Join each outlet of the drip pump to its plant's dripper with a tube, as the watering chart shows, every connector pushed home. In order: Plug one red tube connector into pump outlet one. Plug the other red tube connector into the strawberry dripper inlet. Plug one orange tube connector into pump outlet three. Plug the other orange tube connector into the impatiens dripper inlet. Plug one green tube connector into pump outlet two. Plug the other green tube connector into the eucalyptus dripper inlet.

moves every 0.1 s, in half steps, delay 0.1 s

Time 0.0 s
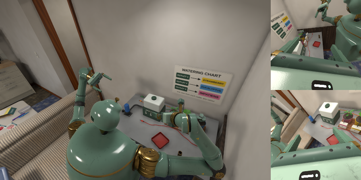C536 R527637373467553578594526522110e579670313 L434624437583531454446534423110e363670440

hold
R500496498 L500496498
R498486498e497482476 L498486496e489482493
R498474496e495468460 L498474496e483466488
R497464494e493456457 L497464494e484454486
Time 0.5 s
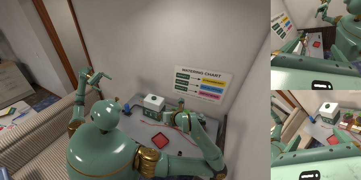C536 R527635373467553578594526522110e579666309 L433621437583531454445534423110e361667439

R500456496502500500500e491448459 L498456496502500500500e488448487
R500448498e491436459 L500446500e493440489
R502500502500500500500 L502500498500500500500e502504502
R502494500
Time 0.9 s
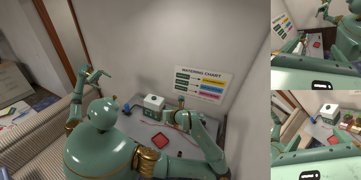C536 R527632372467553578594526522110e578663306 L434618438583531454445533423110e360662438

hold
R500496496
hold
R500500502500498500500 L500500500
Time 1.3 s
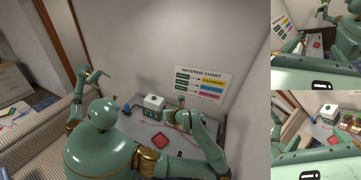C536 R527631372467553578594526522110e578663306 L433618437583531454445534424110e361663438

R505506507500494500500 L494508501498502502500
R512512519498490502496 L487520506495504507491
R520524536496482502500 L473536509487506510500
R526540551496472504495 L461550509477510513489
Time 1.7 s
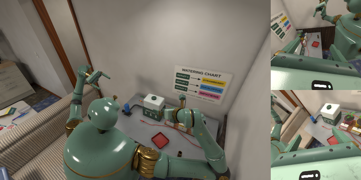C536 R529633375462553576592527528106e578665307 L431620438582532452443531424101e359663438

R527556561497462510500 L448560506467514512500
R526566565500454516494 L442564503459518509489
R515568557505452526500 L443560494452516502500
R501564542510452535494 L450550488447514498489
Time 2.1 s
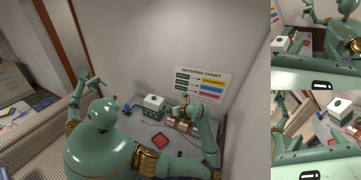C536 R534645388437549560577535553095e576676313 L420633439574522437434507425080e352671433

R490550521515456545500e460592535 L468538482445508494500
R486530502518462552493e451594528 L488526483447502492490
R490510483521472558500e444592517 L510518485451494494500
R498494468523478562494e435592510 L529512491453488495492
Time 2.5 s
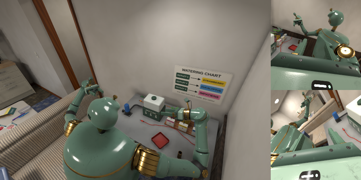C536 R533655392410515540542548577082e568695320 L416641435572492431431482430059e345683423

R511482454523486564500e428586502 L546504495459484497500
R526472445522492566491e421582499 L558502499464480498493
R542464441516500567500e417574495 L565500503466478500500
R554460441510508567491 L565500507466478502496
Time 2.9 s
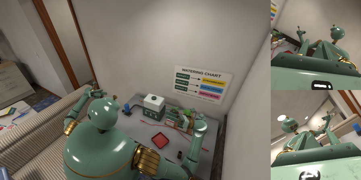C536 R537651382411466531512547587067e553713320 L426642435580473446440462430044e343691416

R563456452504516566500 L567500508468478502500
R569454466495522563491 L568504510468478502500
R573450486487524560500 L570510512466478504500
R573446502484524556494 L570516512466478504500
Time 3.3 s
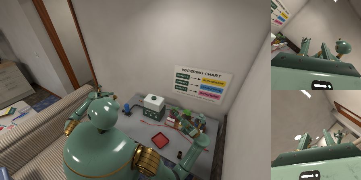C536 R550642374441431541501550586049e538725318 L441643437587463467451445433040e344696414

R570444514484526552500 L572528512466478506500
R565448523485526548497 L572540512469478508500
R562452527489526544500 L576554509469478512500
R560460527491528541500 L577566507469478514500
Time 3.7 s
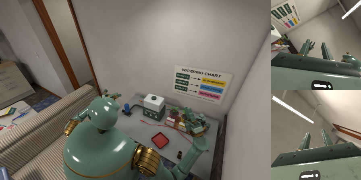C536 R567631378481421559496560580040e535726317 L458651440593463493465425443040e348700414

R554476532494530537500 L573578506472478517500
R547496537494534533500 L571586506474478519500
R539522544491538525500 L563588509476478519500
R532548549484542520500 L558584511478476521500
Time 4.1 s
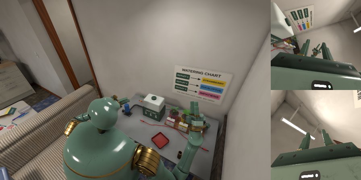C536 R577630385511423563499564577040e537725315 L471666442595472512480413454040e351699418

R524574552478546515500 L548576515478474523500
R520596548473548509500 L538568518479472525500
R523610544465550508500 L531560521479472527500
R528610537457550509500 L527554523479474529500
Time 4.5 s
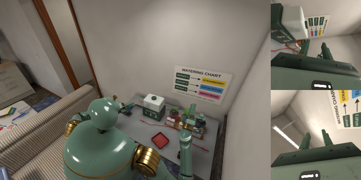C536 R582647396540437567516576563040e545718299 L481681445594490533501405468040e357693426

R535598524453548511500 L522552520479476531500
R542582511451546512500 L519550512480478535500
R544566501449540514500e532476512 L517552504480482539500
R544556495448534518500e532476516 L514554498481484540500
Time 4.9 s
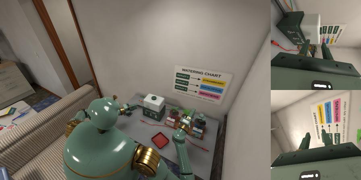C536 R590667401567464565525593525040e550713297 L486692449586517548527405485040e366689433

R539548491448528520500e531476521 L511554491481488544500
R533544488446522522500e529478523 L508554483481490546500
R524546483442516523500e527478521 L507558477484492550500
R518550478440512523500e523480522 L509558473484492552500
